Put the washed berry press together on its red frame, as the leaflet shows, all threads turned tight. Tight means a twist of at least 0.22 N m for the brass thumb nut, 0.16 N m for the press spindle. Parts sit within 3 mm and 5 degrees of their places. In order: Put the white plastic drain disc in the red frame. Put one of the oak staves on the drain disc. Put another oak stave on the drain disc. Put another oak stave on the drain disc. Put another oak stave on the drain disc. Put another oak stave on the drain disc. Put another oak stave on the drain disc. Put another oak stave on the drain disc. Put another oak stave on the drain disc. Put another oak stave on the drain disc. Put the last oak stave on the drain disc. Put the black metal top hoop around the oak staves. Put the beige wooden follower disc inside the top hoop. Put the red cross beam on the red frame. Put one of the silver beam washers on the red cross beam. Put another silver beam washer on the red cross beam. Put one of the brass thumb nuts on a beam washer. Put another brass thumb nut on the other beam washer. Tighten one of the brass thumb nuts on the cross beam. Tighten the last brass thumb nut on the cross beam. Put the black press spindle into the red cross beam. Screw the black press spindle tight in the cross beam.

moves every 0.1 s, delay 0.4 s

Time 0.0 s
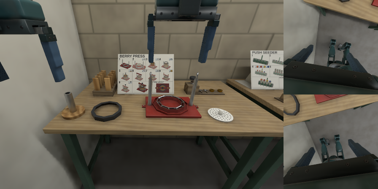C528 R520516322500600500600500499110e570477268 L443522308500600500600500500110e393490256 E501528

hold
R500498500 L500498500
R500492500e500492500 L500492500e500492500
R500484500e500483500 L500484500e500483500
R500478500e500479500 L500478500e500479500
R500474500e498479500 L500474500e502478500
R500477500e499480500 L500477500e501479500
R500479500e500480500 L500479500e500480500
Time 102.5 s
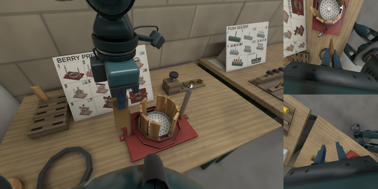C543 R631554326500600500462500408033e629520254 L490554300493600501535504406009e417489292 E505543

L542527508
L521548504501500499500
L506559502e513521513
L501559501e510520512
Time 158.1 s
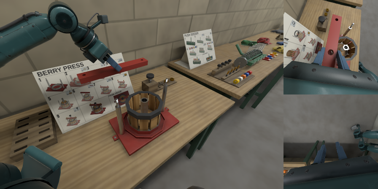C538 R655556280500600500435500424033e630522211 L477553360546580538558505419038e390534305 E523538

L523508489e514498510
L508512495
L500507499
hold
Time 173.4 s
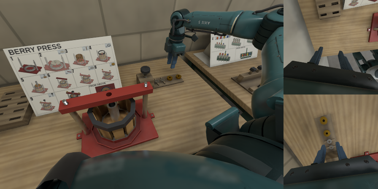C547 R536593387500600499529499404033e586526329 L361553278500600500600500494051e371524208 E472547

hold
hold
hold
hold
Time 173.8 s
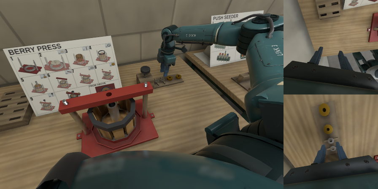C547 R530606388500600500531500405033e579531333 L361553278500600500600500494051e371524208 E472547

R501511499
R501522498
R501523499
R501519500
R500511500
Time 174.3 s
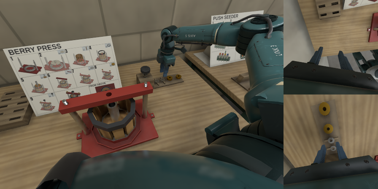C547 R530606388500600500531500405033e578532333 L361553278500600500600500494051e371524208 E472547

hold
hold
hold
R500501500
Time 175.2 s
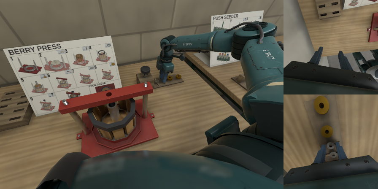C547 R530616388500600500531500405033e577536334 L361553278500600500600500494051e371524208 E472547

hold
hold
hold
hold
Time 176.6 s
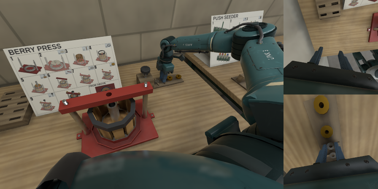C547 R530617388500600500532500405024e577536334 L361553278500600500600500494051e371524208 E472547

R479449481
R474452476
R470457471e494479499
R465464467
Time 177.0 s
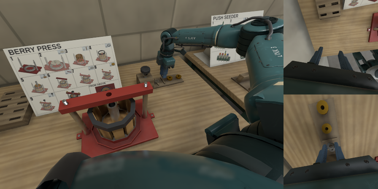C547 R529605386500600500532500405024e580532333 L361553278500600500600500494051e371524208 E472547

R460474463
R457482460
R456485459
R457484459e473484504
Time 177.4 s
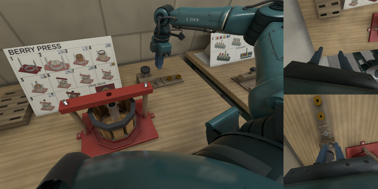C547 R518583376500600501532501405024e579523332 L361553278500600500600500494051e371524208 E472547

R457484459e470483503
R456485459e466484502
R456485459e463486501
R456485459e461485498
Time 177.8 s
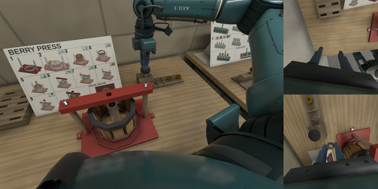C547 R500574358500600500532500405024e571517334 L361553278500600500600500494051e371524208 E472547

R456485459e459484495
R456484459
R456484459500500501500
R457486460
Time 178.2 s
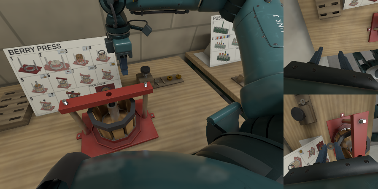C547 R480567340500600500532500405024e555510334 L361553278500600500600500494051e371524208 E472547

R460490463
R466496468
R477505478
R488510489
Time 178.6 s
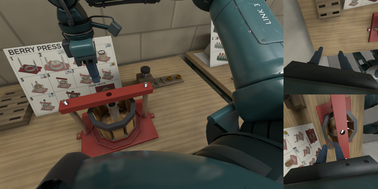C547 R461560321500600500532500405024e535503331 L361553278500600500600500494051e371524208 E472547

R496507496
R499503499
hold
hold
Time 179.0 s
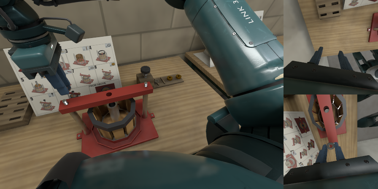C547 R446558307500600500532500405024e520502325 L361553278500600500600500494051e371524208 E472547

hold
R499502499
R498504498e498498498
R497505498
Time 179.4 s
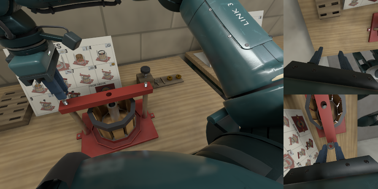C547 R445560306500600500532500405024e518502325 L361553278500600500600500494051e371524208 E472547

R497504498
R498504498
R498504498
R498505498
R498504499
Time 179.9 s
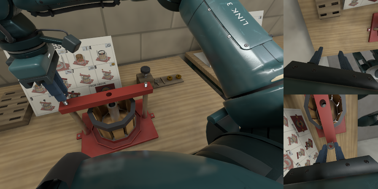C547 R444562305500600500532500405024e517502324 L361553278500600500600500494051e371524208 E472547

hold
R500501500
hold
R500503500
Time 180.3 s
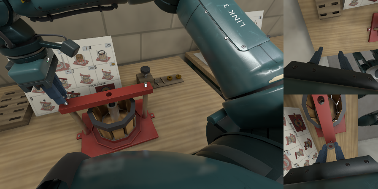C547 R443564304500600500532500405024e516503324 L361553278500600500600500494051e371524208 E472547

R500505500
R500506500
R500500500
hold
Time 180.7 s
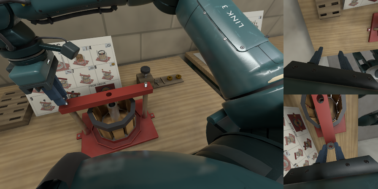C547 R443564304500600500532500405024e516503324 L361553278500600500600500494051e371524208 E472547

hold
hold
hold
hold
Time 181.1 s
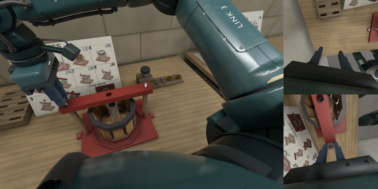C547 R443565304500600500532500405024e516504325 L361553278500600500600500494051e371524208 E472547

hold
R500499499
R501499499500500501500
R501502499
R500504500
R499506500
R500506500
R500506500
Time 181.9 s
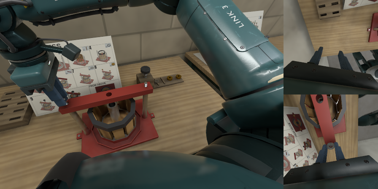C547 R443565304499600500532500405024e516504325 L361553278500600500600500494051e371524208 E472547

R500505500
R500506499
R500505500
hold
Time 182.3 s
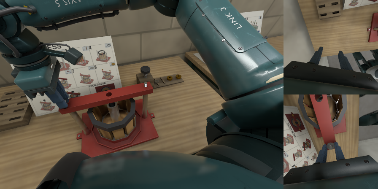C547 R443567304499600500532500405024e516504325 L361553278500600500600500494051e371524208 E472547

R500502500
hold
hold
R500500500
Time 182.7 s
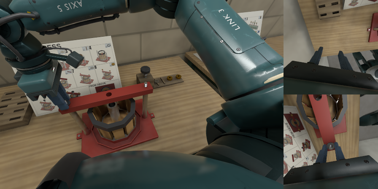C547 R443569304499600500532500405024e516505325 L361553278500600500600500494051e371524208 E472547

hold
hold
hold
R500500500500500500513
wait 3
R500497500
R500487500
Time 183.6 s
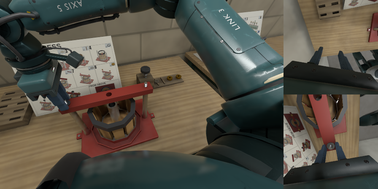C547 R443569304499600500532500405033e516505325 L361553278500600500600500494051e371524208 E472547

R503476503499501500500
R513471513499502500500
R524475525500502500500
R535488535500503500500
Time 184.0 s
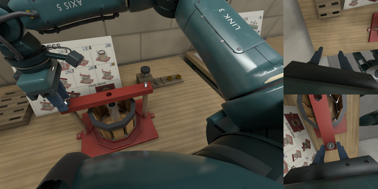C547 R443568304499600500532500405037e516505325 L361553278500600500600500494051e371524208 E472547

R541501541500504500500
R543508543500504500500
R543509543500504499500e545508510
R543511543500504499500e542509506
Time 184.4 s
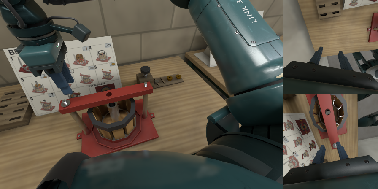C547 R451557312499600499529500404037e523501327 L361553278500600500600500494051e371524208 E472547

R542514542500504499500e540511504
R542517542500504499500
R541518542501504500500
R541520541501504500500
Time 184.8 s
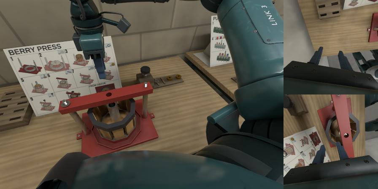C547 R470560331498600499523500403037e544505333 L361553278500600500600500493051e371524208 E472547

R541519541500504499500
R541519542500504499500
R540519542500504499500
R540520541500504500500e517511497
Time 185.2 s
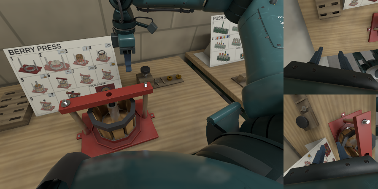C547 R488568350498600500517500401037e561511334 L361553278500600500600500494051e371524208 E472547

R539523539500504500500e514510497
R534533534501504500500
R527543528501503499500
R518548518
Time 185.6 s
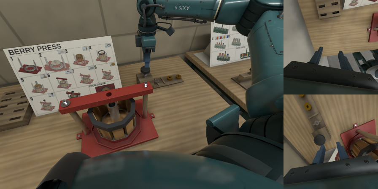C547 R506576369499600499511499401037e572519333 L361553278500600500600500494051e371524208 E472547

R509547510
R503536504501501500500
R500522501
R500510500
